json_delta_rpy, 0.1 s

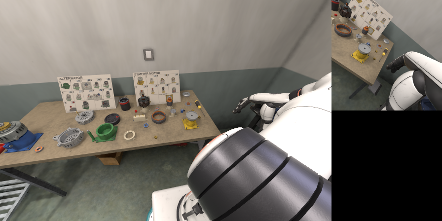R 315 -317 264, 0 0 -100, 100 0 0, 136, tips 21 -16 175, 34 148 177, 9 149 178, -15 57 96, -30 54 94. Base. Camera 23 141 655, 74 -13 -66, -17 -98 0

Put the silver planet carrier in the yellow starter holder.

{"arm": {"index": {"index_x": -0.2, "index_y": -1.9, "index_z": 0.1}, "little": {"little_x": 1.5, "little_y": -0.6, "little_z": -0.7}}}
